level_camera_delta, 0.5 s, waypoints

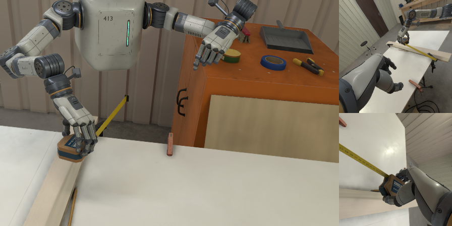R -182 612 762, -10 97 -23, 92 0 -40, 60, tips 28 9 124, 21 83 125, 4 86 126, -13 88 122, -28 81 109. L 156 452 1029, -26 96 2, 53 12 84, 30, tips 15 -15 125, 15 -78 126, 7 -44 74, -10 -40 66, -22 -39 60. Camera 797, 7 53 84, 99 -12 0

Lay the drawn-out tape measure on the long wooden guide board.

R461546490502459502485t497531495i500483497m501490498r501497500l500500500 L500500500500500500499t500500500i500500500m500500500r500500500l500500500
